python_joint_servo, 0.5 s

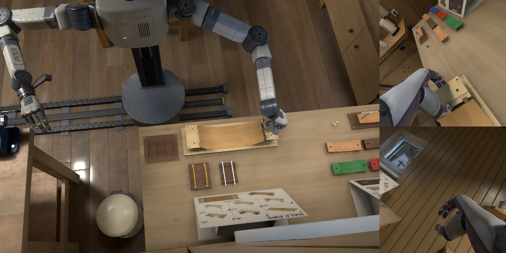R joints 122 101 -124 119 137 -3 -54, 538 -381 332, 73 29 -62, 57 22 79, 22, tips 15 28 124, 24 65 125, 6 65 125, -10 40 66, -22 39 59. L joints 62 64 -64 69 54 -87 94, 557 591 97, 1 -21 -98, 0 -98 21, 47, tips 15 -15 124, 24 -77 125, 6 -78 125, -10 -43 56, -22 -42 51. Torso joints 703. Base. Camera 1039 123 1528, -35 5 -94, 11 99 1
right.servo_j([2.132, 1.771, -2.164, 2.073, 2.398, -0.055, -0.935])
right.gripper.move(0.022)
right.move_thumb(0.015, 0.028, 0.124)
right.move_index(0.024, 0.065, 0.125)
right.move_middle(0.006, 0.065, 0.125)
right.move_ring(-0.010, 0.040, 0.066)
right.move_little(-0.022, 0.039, 0.059)
left.servo_j([1.088, 1.120, -1.125, 1.201, 0.941, -1.514, 1.644])
left.gripper.move(0.047)
left.move_thumb(0.015, -0.015, 0.124)
left.move_index(0.024, -0.077, 0.125)
left.move_middle(0.006, -0.078, 0.125)
left.move_ring(-0.010, -0.043, 0.056)
left.move_little(-0.022, -0.042, 0.051)
torso.move(0.703)
base.move(0.000, 0.000, 0.000)

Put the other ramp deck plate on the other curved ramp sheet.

right.move_little(-0.021, 0.039, 0.059)
left.servo_j([1.075, 1.115, -1.126, 1.208, 0.938, -1.507, 1.659])
left.gripper.move(0.032)
left.move_thumb(0.016, -0.030, 0.122)
left.move_index(0.023, -0.071, 0.124)
left.move_middle(0.006, -0.072, 0.124)
